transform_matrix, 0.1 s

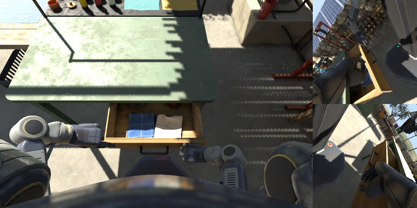R 194 -154 713, 24 0 -97, 0 100 0, 11, tips 15 34 124, 21 60 126, 4 60 125, -12 60 122, -27 62 108. L 223 226 872, 14 0 -99, 0 100 0, 0, tips 32 -78 94, 29 -110 121, 5 -40 64, -10 -37 59, -22 -37 55. Base. Head 0 64. Camera 91 1 1480, 44 0 -90, 0 -100 0
right matrix: -0.970 -0.005 0.242 0.194 -0.004 1.000 0.003 -0.154 -0.242 0.002 -0.970 0.713; gripper: 0.011; thumb: 0.015 0.034 0.124; index: 0.021 0.060 0.126; middle: 0.004 0.060 0.125; ring: -0.012 0.060 0.122; little: -0.027 0.062 0.108
left matrix: -0.990 -0.004 0.143 0.223 -0.003 1.000 0.003 0.226 -0.143 0.002 -0.990 0.872; gripper: 0.000; thumb: 0.032 -0.078 0.094; index: 0.029 -0.110 0.121; middle: 0.005 -0.040 0.064; ring: -0.010 -0.037 0.059; little: -0.022 -0.037 0.055
base: 0.000 0.000 0.000
head: 0.000 1.118

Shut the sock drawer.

right matrix: -0.958 -0.001 0.288 0.219 -0.001 1.000 0.002 -0.154 -0.288 0.001 -0.958 0.711; gripper: 0.012; thumb: 0.015 0.033 0.125; middle: 0.004 0.060 0.126; ring: -0.012 0.061 0.122; little: -0.031 0.062 0.109
left matrix: -0.990 -0.004 0.143 0.223 -0.003 1.000 0.003 0.226 -0.143 0.003 -0.990 0.872; thumb: 0.032 -0.078 0.095; index: 0.029 -0.109 0.121; middle: 0.006 -0.040 0.064
head: 0.000 1.117
